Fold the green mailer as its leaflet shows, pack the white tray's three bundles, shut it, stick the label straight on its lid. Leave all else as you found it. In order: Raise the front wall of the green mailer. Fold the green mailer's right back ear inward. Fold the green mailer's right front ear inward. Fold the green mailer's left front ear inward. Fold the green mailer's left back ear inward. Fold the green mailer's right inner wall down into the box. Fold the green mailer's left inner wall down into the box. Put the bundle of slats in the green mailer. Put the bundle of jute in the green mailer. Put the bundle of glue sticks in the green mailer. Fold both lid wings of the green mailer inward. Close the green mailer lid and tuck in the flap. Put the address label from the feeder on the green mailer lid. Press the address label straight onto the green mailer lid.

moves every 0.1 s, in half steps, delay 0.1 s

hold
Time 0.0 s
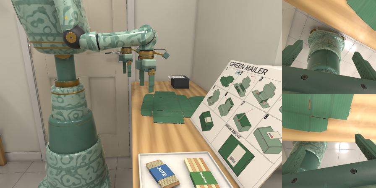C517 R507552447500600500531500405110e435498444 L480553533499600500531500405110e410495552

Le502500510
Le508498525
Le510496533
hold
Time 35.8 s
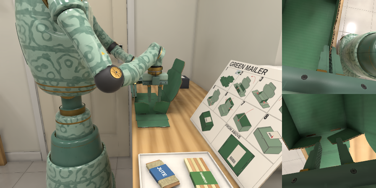C517 R515571453501600500600499506033e475530394 L494576492511583445401509494003e451514583

R483518498
hold
hold
hold
L499500504502498501510
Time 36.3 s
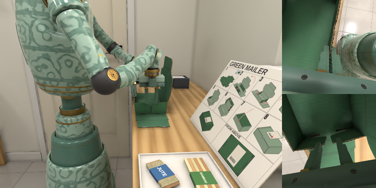C517 R514571453501600500600499506032e474531394 L494576492511583445401509494003e451514583

L497492511
L495472522
L493454531499498502500
L489454540494488510500
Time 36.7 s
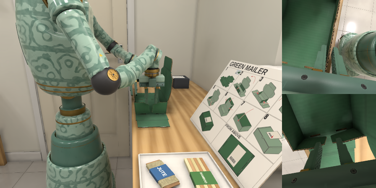C517 R514571453500600500600500506032e474531394 L493571497511583445401508492013e450511587

L486462543490474519500
L480478544483454533500
L476492543476438545500
L476500545473428550500
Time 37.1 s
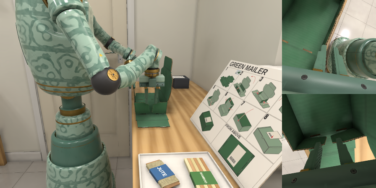C517 R514571453500600500600500506032e474531394 L488566507512578438412479457013e441505596

L476502545473428550500
L476502545473428550500
L478504545473428550500
L484520537476432551500
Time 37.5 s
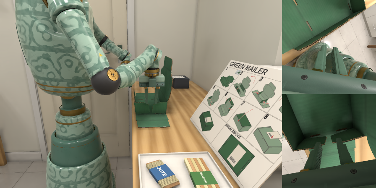C517 R514571453500600500600500506032e474531394 L484567517520571432459443429013e428501602

L495540528480438552500
L515554517484450545500
L537552507490466535500
L565532503500488527500
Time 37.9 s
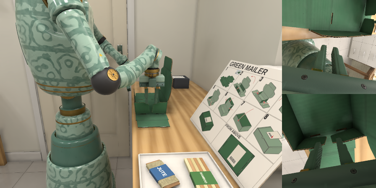C517 R514571453500600500600500506032e474531394 L488577520520570432503430429013e428504600

L585510495511506520500
L584496473517516518500
L571494445517518520500
L540496422518518522500
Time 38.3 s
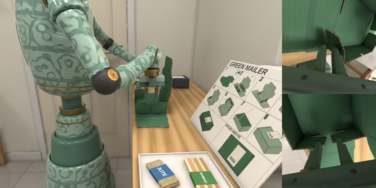C517 R514571453500600500600500505032e474531394 L503577514504578437505437423012e448508590

L509498411520518522500
L476502419520516522500
L456504439515512519500
L465502465509508512500
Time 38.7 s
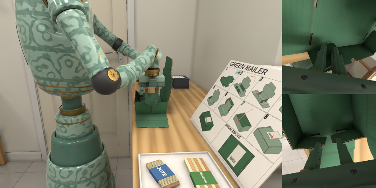C517 R514571453500600500600500506032e474531394 L499577497484584449505449414013e462509578

hold
L502494500
L509484504
L527458516498500499500
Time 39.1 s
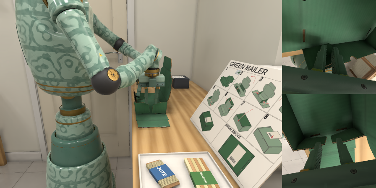C517 R514571453500600500600500506032e474531394 L500575497482585450505450414013e464508577

L543438531497498497500
L543448557491492490500
L537470582483486482500
L534484595478484477500
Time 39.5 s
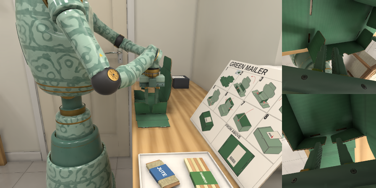C517 R514571453500600500600500506032e474531394 L508565511494581441506442419013e460503586

L540490593478484477500
L554504584481486480500
L568520576484486483500
L575526570486486485500
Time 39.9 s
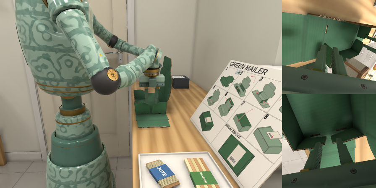C517 R514571453500600500600500506032e474531394 L519566527510573432504431427013e450504592

L577530561486486487500
L584538533488486486500
L585544504493488487500
L556532492498492492500
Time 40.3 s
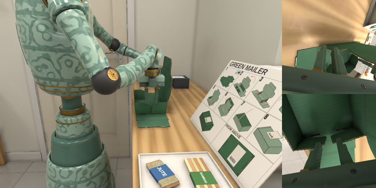C517 R514571453500600500600500506032e474531394 L536573535523564427504425434013e456511582

L521512495
hold
L501500498500498500500
L499502494500500502500
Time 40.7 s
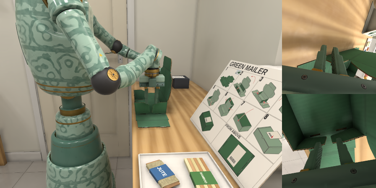C517 R514571453500600500600500506032e474531394 L538574534525564428504425435013e458512579

L489510474500510508500
L478514454498520517500
L471512448500518518500e526494479
L464504453505512511500
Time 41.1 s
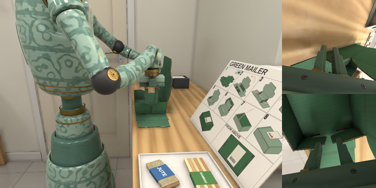C517 R514571453500600500600500506032e474531394 L533577525510566426505425434013e462512575

L448500465510500500500
L434494473516490490500
L430492460519484485500
L443492436520482483500
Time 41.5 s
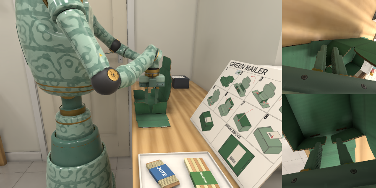C517 R514571453500600500600500506032e474531394 L521576518521574436505434425012e452510586

L473494416521482478500
L507494410521482476500
L537496423521484476500
L556500443519484479500
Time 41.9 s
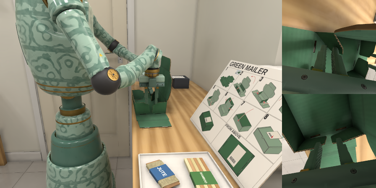C517 R514571453500600500600500506032e474531394 L523576501540578452505446416012e454513581

L546502470513490486500
hold
L506500501503498497500
L502498501
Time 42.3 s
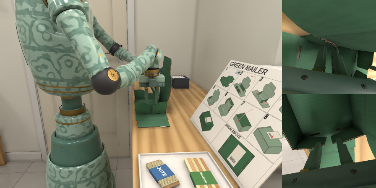C517 R514571453500600500600500506033e474531394 L527576498545578457506449414013e456517575

L484478504
L464450511
L444448522520498497500
L433464531543496491500
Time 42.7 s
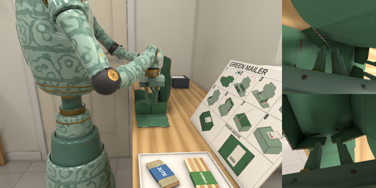C517 R514571453500600500600500506032e474531394 L518567501547581465505458410013e453515580

L427482539566494484500
L427494545578492481500
L450494533558494486500
L481496515527498493500
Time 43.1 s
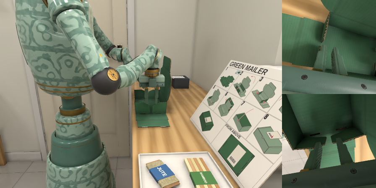C517 R514571453500600500600500506033e474531394 L506566508557582501506496400013e450521576

hold
hold
L500500500
L500500500500498500527
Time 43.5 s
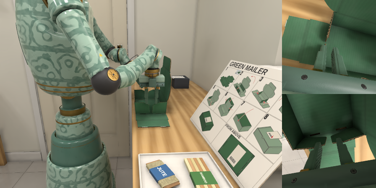C517 R514571453500600500600500506032e474531394 L505566509557582503506500400013e450522575

L506510501e508496500
L517522502500500500500e510494500
L528538503e509496496
L534550504e510498491
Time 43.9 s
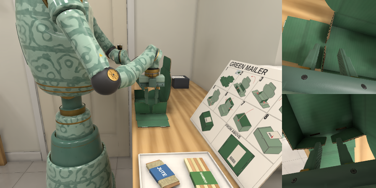C517 R514571453500600500600500506033e474531394 L510572510557582504507500400040e451521575

L536554505500502500500
L536554505
L526538504
hold
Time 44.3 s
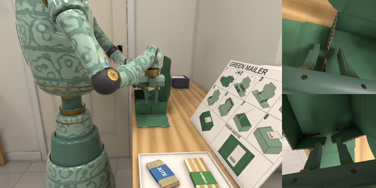C517 R514571453500600500600500506033e474531394 L516581510557582504506500400040e453521572

L502502501
hold
L500500500500500500460
hold
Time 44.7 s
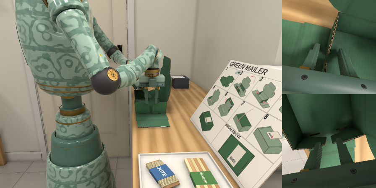C517 R514571453500600500600500506033e474531394 L516581511557582503506500400013e453521572

hold
hold
hold
R499508502
R498508507
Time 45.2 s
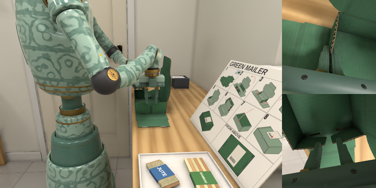C517 R514571453500600500600500506032e474531394 L516581511557582504506500400002e453521572

hold
hold
hold
R498484490507516504468
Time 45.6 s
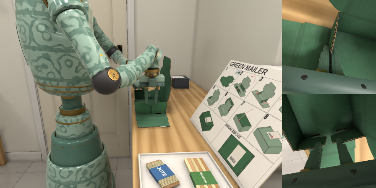C517 R514571454500600500600500506032e474531395 L516581511557582504506500400002e453521572

R499466478515534511500 L500500500496500501500
R503472460525554518500e481492449 L500500500494500499500
R504492450530570523500e457500443 L500500500494500499500
R505504443535578524500e440502441 L500500500494500499500
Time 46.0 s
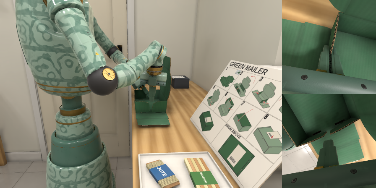C517 R514567446492598518595513470000e470530385 L516581511558582501506497400002e453521573

R506504443535578524500e433502446 L500500502492500500500
R508504442535578524500e431502453 L499500502492500500500
R511504444535578524500e429502462 L499498502492500500500
R512504441535578524500e427504473 L500498500492500500500
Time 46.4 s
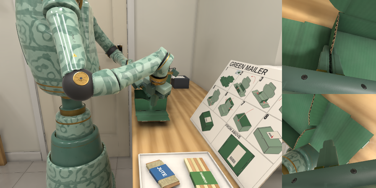C517 R515568434494588547559541431000e455530375 L516581511558582497506492401002e452520575

R514504441535578524500e426504485 L500500500492500500500
R514510441533574525500e431506494 L499500502494500499500
R513520443530564521500e440510507 L499500502494500499500
R510552450522538513500
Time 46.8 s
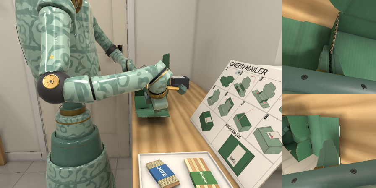C517 R518570421510574566510566425000e441531373 L516581511558581493506487401002e451519577

R505574462516514504500
R501556479
hold
R498502500
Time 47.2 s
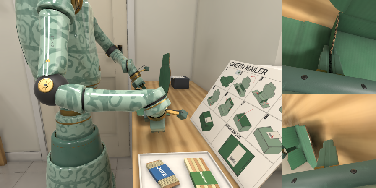C517 R519581416513569571504571430000e440533377 L516581511558581493506487401002e451519577

hold
hold
R501506504
R500512510
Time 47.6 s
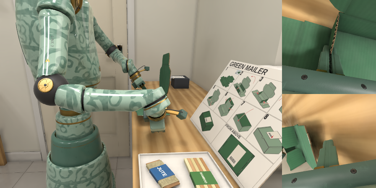C517 R519581416513570571504571429000e440533377 L516581511558581493506487401002e451519577

R506512525504500499500
R512508538506500501500 L500500500500500500500
R514504542 L500502498508500500500
R511500534502500500500e510512524 L500504498517500502500
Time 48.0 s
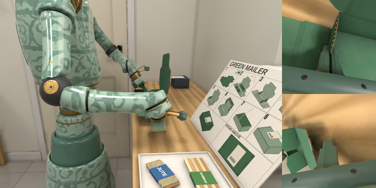C517 R521583423513568573504573432000e442535381 L516581511558581495506489401002e451520576

R507484527 L499504496517500502500
R500468525496500499500 L499506496515500501500
R497456530494500499500
R494452532494502499500
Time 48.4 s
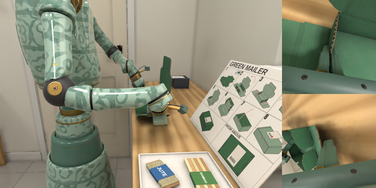C517 R522576429514570571504571429000e442536382 L516581511557582504506500400002e453522572

R490450535495502497500 L500504498500500500500
R489456538495502495500
R491472529497502497500e492504508
hold
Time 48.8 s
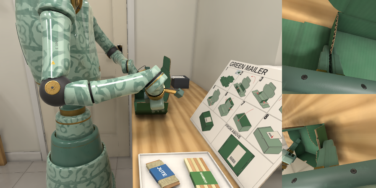C517 R520569435517572567504568427000e441535381 L516581511557582504506500400003e453522572

hold
hold
hold
R498494515485510487540 L500504500500500500505
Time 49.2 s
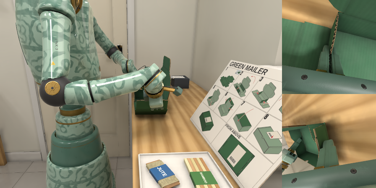C517 R520569435518572567504567426000e441536381 L516581511557582504506500400003e453522572

R497488528471518474540
R495484538470518472530
R496484544475514475500e464520562
R497488546478512477500 L500506498
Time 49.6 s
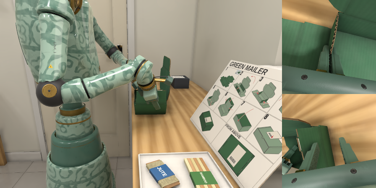C517 R519566442537578550505552415045e433539391 L516581511557582504506500400003e453521572

R497492546476512477500 L500508498
R496496544473512474500 L498512500
R496502540470510472500 L498516500
R496508534466508469500 L498518500
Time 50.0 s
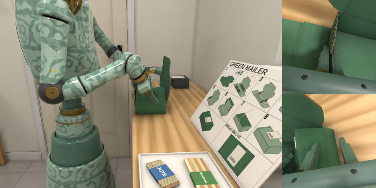C517 R519566451555578530505533406044e426542404 L516582511558582504506500400004e453522572

R497514528461506468500 L498518499
R496520517460504473500
R498528507462502480500
R498536500475500490500
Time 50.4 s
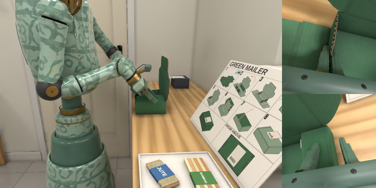C517 R518569455570571507505505400045e420541411 L516583511558582504506500400003e453522571

R499540496e505502486
R500546492
R500542492
R499526494
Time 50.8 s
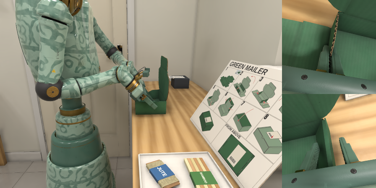C517 R518577454571570504506501400045e421541409 L516583511557582504506500400003e453522572

R499512496
hold
hold
R502500500498500500460
R502498501498500500460
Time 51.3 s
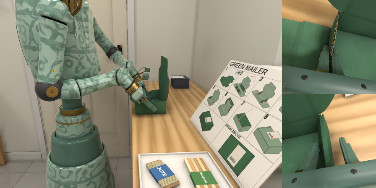C517 R518578454571570504506500400041e421541409 L516583511557582504506500400003e453522572

R502498501500500500460
R501498496504500501500
R501500498517500502500 L499508504
R500500500530500503500
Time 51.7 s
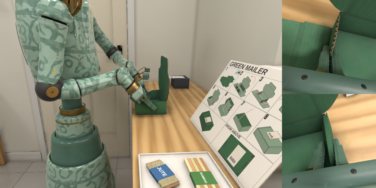C517 R518578454570571507506505400019e421541407 L516583510557582504506500400003e453522571

R500498502529500501500
R501498504517500502500
R500498502504500501500
R500500502492498500500
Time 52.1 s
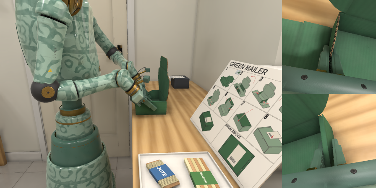C517 R518578454570569517505519402016e420541404 L516583510557582504506501400003e453522571

R500500500477498499500
R500500500468498497500
R500500500475500498500e505502521
hold
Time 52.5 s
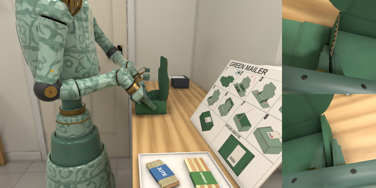C517 R518578454571570506506503400014e421541409 L516583510557582504506501400003e453522571

R500502498496500501500
hold
hold
R500502500515500502500
